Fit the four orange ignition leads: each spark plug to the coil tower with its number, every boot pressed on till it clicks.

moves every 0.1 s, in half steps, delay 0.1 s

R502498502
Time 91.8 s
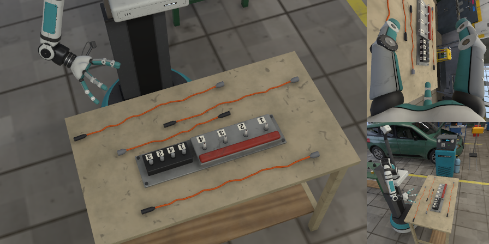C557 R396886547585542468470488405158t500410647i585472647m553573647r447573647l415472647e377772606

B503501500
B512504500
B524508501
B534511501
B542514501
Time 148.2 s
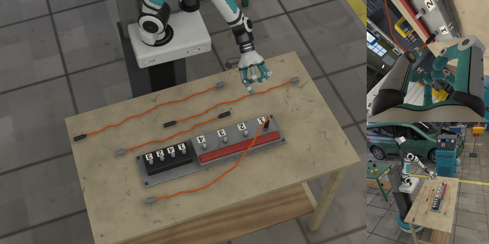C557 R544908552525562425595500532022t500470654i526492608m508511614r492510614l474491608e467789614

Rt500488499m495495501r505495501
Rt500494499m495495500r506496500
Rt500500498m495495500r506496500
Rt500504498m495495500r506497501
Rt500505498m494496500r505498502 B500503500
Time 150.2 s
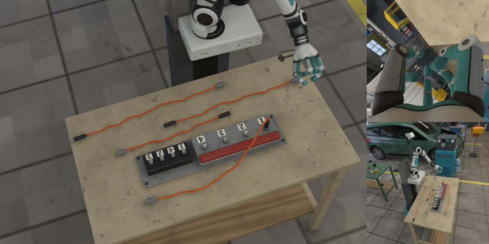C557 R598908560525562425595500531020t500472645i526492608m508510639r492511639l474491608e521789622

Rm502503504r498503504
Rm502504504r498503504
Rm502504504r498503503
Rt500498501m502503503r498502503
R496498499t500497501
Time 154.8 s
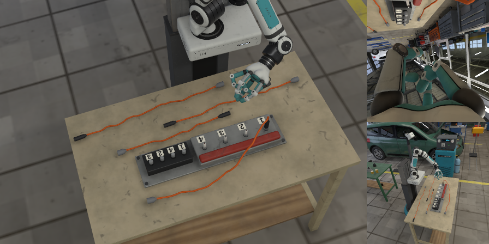C557 R520884521434539436497413450032t500469646i481506594m512516647r488516647l474491608e510787612

R436502455485542473500
R436504453485540475500
R434508452483540474500
R434510450483540474500
R435512448483540474500
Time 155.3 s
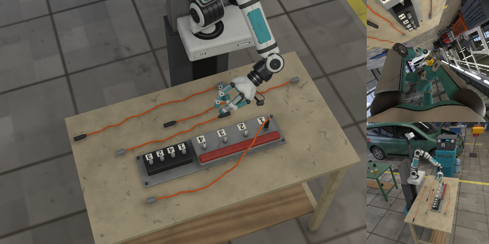C557 R503886509424549457460413472032t500469646i481506594m512516647r488516647l474491608e510790602

R433514446483540474500
R431518446483540472500
R434520444483540472500
R434522444483540474500
R434526442483540474500
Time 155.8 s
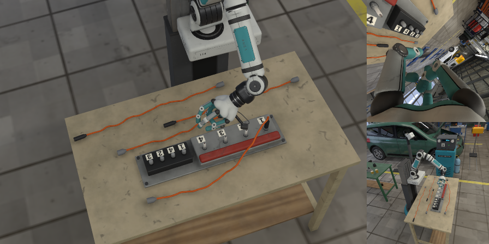C557 R486891495426563477435424505032t500469646i481506594m512516647r488516647l474491608e506795588

R434528442481540474500
R434532442481540474500
R436534443481538474500
R435538445481538474500
R437538445481538474500
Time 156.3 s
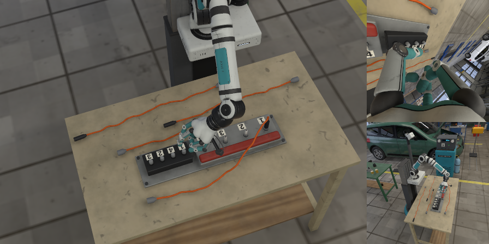C557 R471900481435576491428443539032t500469646i481506594m512516647r488516647l474491608e501803575

R439540447481540474500
R441542450481540474500
R442544452479538473500
R442546452479538473500
R444550454479538473500
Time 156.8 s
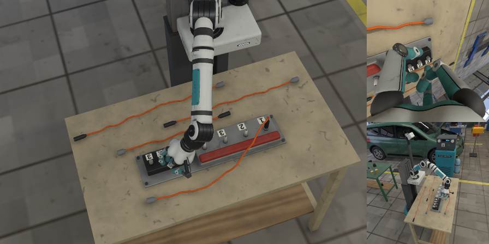C557 R454913465455589497440472575032t500469646i481506594m512516647r488516647l474491608e488818559

R445554457481538474500
R450558462482534476500
R456562467483528480500
R466562477487520485500
R478556488492514490500
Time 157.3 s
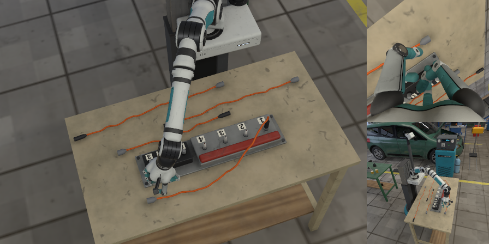C557 R441929454474596494463496593032t500469646i481506594m512516647r488516647l474491608e477834551

R489544494495508495500
R494532499
R498516502
hold
hold
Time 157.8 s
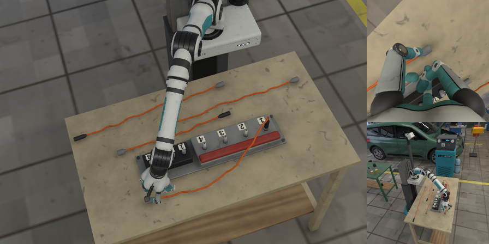C557 R439939452477597493468499595032t500469646i481506594m512516647r488516647l474491608e475839549

hold
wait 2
R504496503
R503496505
hold
hold
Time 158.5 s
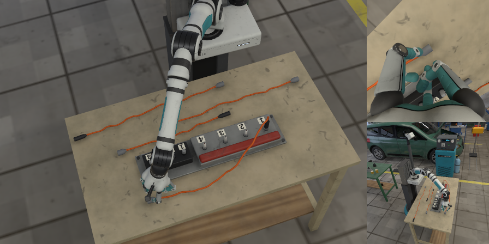C557 R439938453477597493468500595032t500469646i481506594m512516647r488516647l474491608e475838549

hold
R500506500498504500500
R500516500498506498500
R500528498501508496500
R498532498501510496500
R496534499500508498500
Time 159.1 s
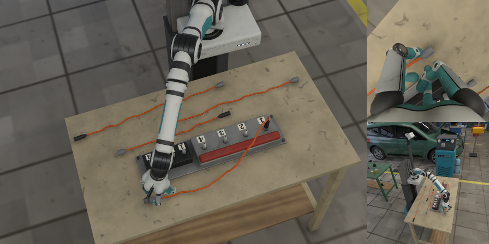C557 R439944452479598494473500596032t500469646i481506594m512516647r488516647l474491608e475843547

R496526499
R496518501
R498512502
hold
hold
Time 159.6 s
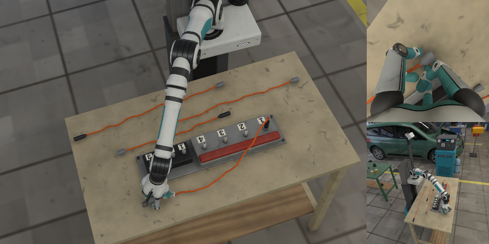C557 R438949452479598494475500597032t500469646i481506594m512516647r488516647l474491608e474847546

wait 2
R500498502t500510500m496494500r504494500
Rt500508503m491488492r509488492
Rt500509503m491488492r509488492
Rt500511500m491488491r509488491
Rt500513499m492489491r509489491
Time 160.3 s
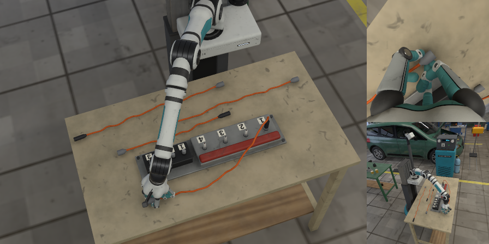C557 R438949452479598494475500597015t500474651i481506594m506508642r493508643l474491608e474847546

Rt500517496m491489491r510490491
Rt500522492
Rt500530485
Rt500530484m490490490
Rt500530484m490489490
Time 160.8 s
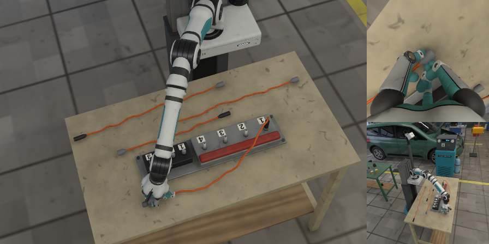C557 R438949452479598494475501597013t500477652i481506594m507508643r495507642l474491608e474847546

hold
hold
hold
hold
R500484502
R500468502
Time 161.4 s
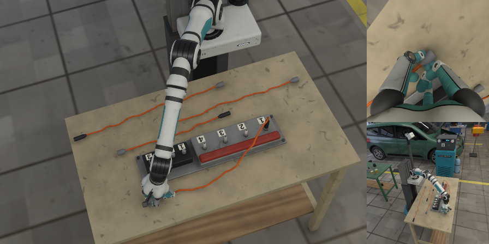C557 R438949452479598494475500597014t500478652i481506594m507509643r495509643l474491608e474846546

R501444504497504495500
R505432507492508490500
R508426510485512485500
R511436514480518480500
R513448517478520477500
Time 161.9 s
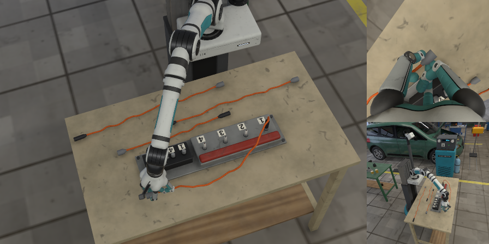C557 R439934453486598488482510598014t500479651i481506594m507510643r495510643l474491608e473832553

R513460519478520477500
R515468519478522477500
R515472519478522477500
R516474522478522477500
R518476524480522478500
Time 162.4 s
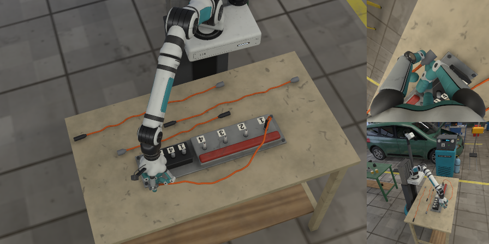C557 R444925457502595469505531595014t500479651i481506594m507510643r495510643l474491608e472817563

R517480526480522476500
R519482526480522476500
R519484526480522476500
R519484528483522474500
R521486531483522474500
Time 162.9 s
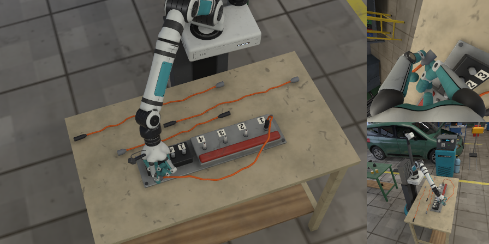C557 R449920462513586451533543584014t500479651i481506594m507510643r495510643l474491608e472808573

R521488531483524474500
R520490532485524475500
R520492532485522473500
R524492533485522473500
R526494534485524473500
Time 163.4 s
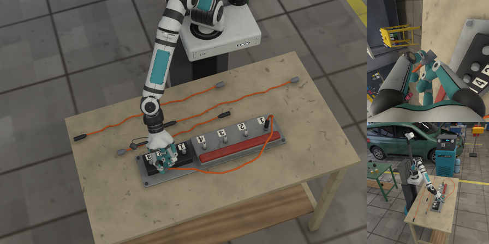C557 R454917470520574435559543568014t500479651i481506594m507510643r496510643l474491608e473802580

R528494534485524473500
R528496534485522473500
R526496536485522473500
R524498541483522472500
R521502547483520472500
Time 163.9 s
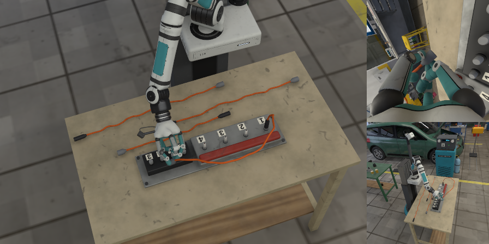C557 R461916479521559422582533547014t500479651i481506594m507510643r496510643l474491608e475798585

R516508554483518470500
R513514560482514468500
R512518564482508468500
R515518560486504469500
R517518550487500471500
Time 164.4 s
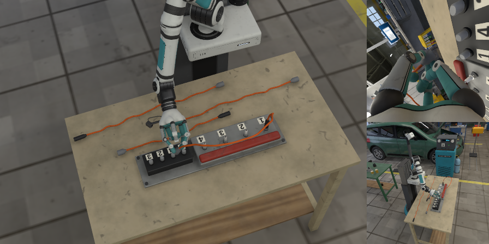C557 R466919493524540412594515532014t500479651i481506594m507510643r496510643l474491608e469801584

R517518536491498476500
R516520522494498480500
R515520507494498489500
R511520496497498493500
R507512495
